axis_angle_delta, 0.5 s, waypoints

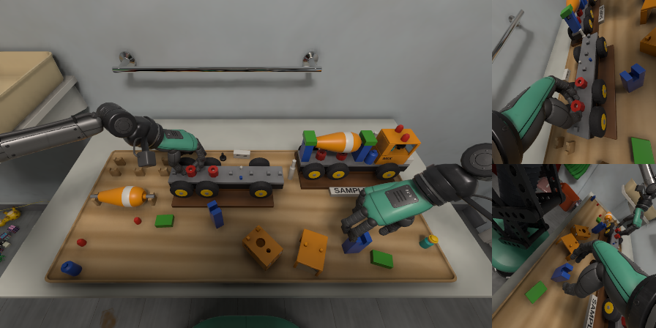R 321 -256 847, -1 -1 -100, -8 100 -1, 54, tips 15 12 124, 24 81 125, 6 81 126, -10 40 66, -21 39 59. L 502 150 833, -1 2 -100, -54 84 2, 20, tips 15 -29 124, 24 -65 125, 6 -64 124, -10 -42 57, -22 -41 51. Base. Head 0 43. Camera 135 0 1292, 64 0 -77, 0 -100 0

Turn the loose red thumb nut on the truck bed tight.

right position: 0.0 0.0 0.0; gripper: 5.4; thumb: 0.0 0.0 0.0; index: 0.0 0.0 0.0; middle: 0.0 0.0 0.0; ring: 0.0 0.0 0.0; little: 0.0 0.0 0.0
left position: 0.0 -0.2 -0.1; rotation: -0.01 0.01 -1.00 57.1; gripper: 0.5; thumb: 0.1 -1.0 -0.3; index: 0.0 0.4 -0.1; middle: 0.0 0.3 -0.1; ring: 0.0 -0.1 -0.1; little: 0.0 -0.1 0.0
base: 0.0 0.0 0.0
head: 0.1 0.0
